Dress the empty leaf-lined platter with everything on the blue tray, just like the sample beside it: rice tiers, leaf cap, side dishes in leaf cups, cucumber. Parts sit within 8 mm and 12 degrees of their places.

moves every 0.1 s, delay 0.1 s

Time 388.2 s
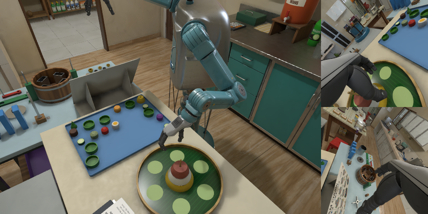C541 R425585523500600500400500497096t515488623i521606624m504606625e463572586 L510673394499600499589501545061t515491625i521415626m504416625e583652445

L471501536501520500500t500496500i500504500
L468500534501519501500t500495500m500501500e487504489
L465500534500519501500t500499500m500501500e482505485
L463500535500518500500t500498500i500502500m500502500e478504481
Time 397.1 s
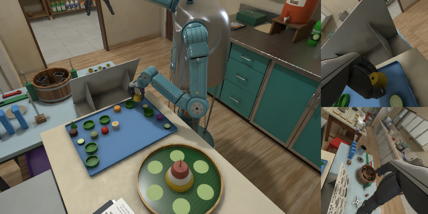C541 R425585522500600500400500497096t515488623i521606624m504606625e463572586 L464687487499600501583502445041t515484625i521428626m504429625e542663436

L483471456500488500500e489489483
L489476451500488500500e499487482
L497480448500488500500
L505483446499488500500
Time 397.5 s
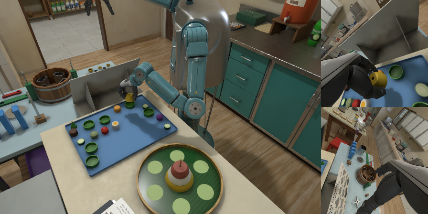C541 R425585522500600500400500497096t515488623i521606624m504606625e463572586 L457675468498600501591502458041t515484625i521428626m504429625e537659429

L512486447499488500500
L517488448500489500500e529490493
L522489449500489500500e531494499
L527490451499489500500e532496504
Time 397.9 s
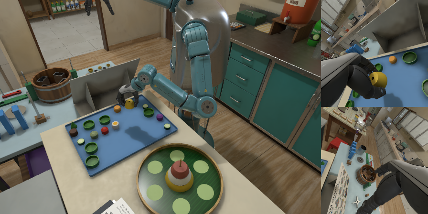C541 R425585522500600500400500497096t515488623i521606624m504606625e463572586 L462668446498600501597502474041t515484625i521428626m504429625e547653423

L530491453499488499500
L534492455499488499500
L537493457499487500500
L539494459499486500500t500488498i500508498
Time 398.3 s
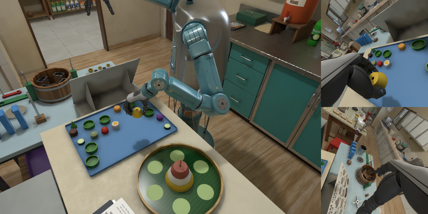C541 R425585522500600500400500497096t515488623i521606624m504606625e463572586 L474664427498600501600502490041t515484625i521428626m504429625e560652426

L541495461500484499500
L542496464500483499500
L541498467500482499500
L537499470499481499500
